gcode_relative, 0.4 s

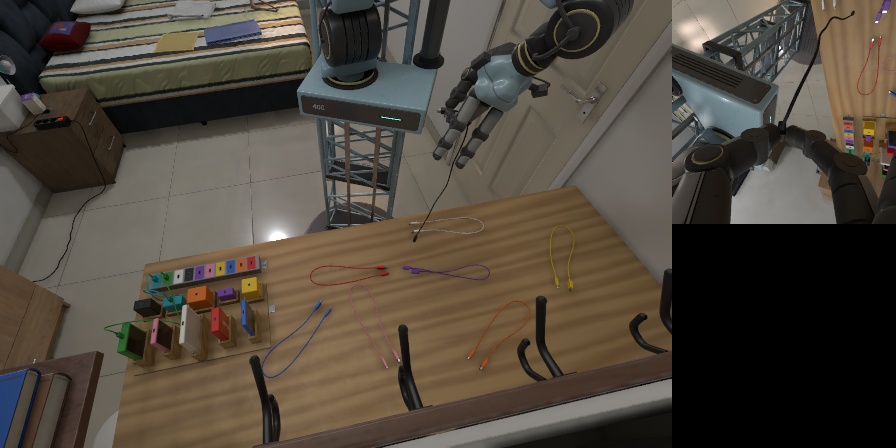R 237 291 577, -30 -50 -81, 92 7 -39, 2, tips 0 -15 175, 30 125 157, 0 10 177, -30 126 155. Camera 904 252 1016, -54 -21 -81, -31 95 -4

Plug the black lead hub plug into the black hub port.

G91 G1 X34.0 Y-98.4 Z-36.7 A4.0 B9.6 C-9.0 S0.0
